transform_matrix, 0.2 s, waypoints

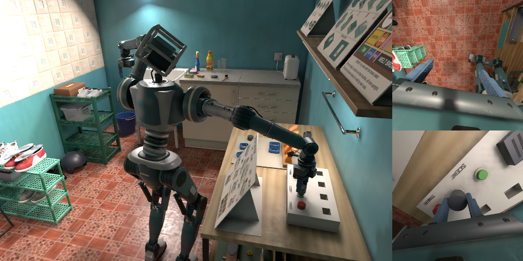R 17 -749 108, -1 0 -100, 95 -30 -1, 40. L 314 474 412, 0 0 -100, 0 -100 0, 110. Base. Camera -1070 -838 870, 79 45 -43, 49 -87 -3
right matrix: 0.301 0.954 -0.006 0.017 0.954 -0.301 0.001 -0.749 -0.001 -0.006 -1.000 0.108; gripper: 0.040
left matrix: 1.000 -0.002 0.000 0.314 -0.002 -1.000 0.002 0.474 0.000 -0.002 -1.000 0.412; gripper: 0.110
base: 0.000 0.000 0.000

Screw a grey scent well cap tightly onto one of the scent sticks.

right matrix: 0.301 0.954 0.002 0.018 0.954 -0.301 0.005 -0.750 0.005 0.000 -1.000 0.101; gripper: 0.030
